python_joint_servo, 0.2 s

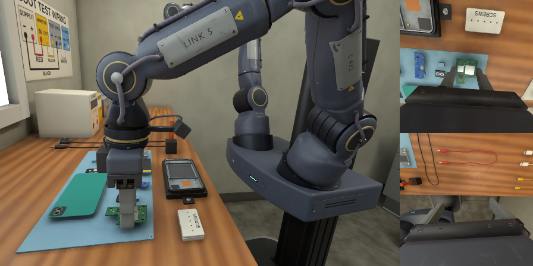R joints -5 -1 -13 91 -20 88 -8, 362 -360 1070, 0 0 -100, 0 -100 0, 110. L joints 1 41 3 82 -26 60 9, 545 226 846, 0 1 -100, 11 99 1, 48. Torso joints 437. Camera 550 571 1085, -33 -90 -27, -94 32 7
right.servo_j([-0.089, -0.026, -0.229, 1.585, -0.353, 1.533, -0.135])
right.gripper.move(0.110)
left.servo_j([0.020, 0.714, 0.050, 1.436, -0.454, 1.043, 0.148])
left.gripper.move(0.048)
torso.move(0.437)

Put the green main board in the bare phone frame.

right.servo_j([-0.089, -0.027, -0.229, 1.586, -0.353, 1.533, -0.135])
left.servo_j([-0.011, 0.654, 0.054, 1.494, -0.450, 1.055, 0.179])
left.gripper.move(0.044)
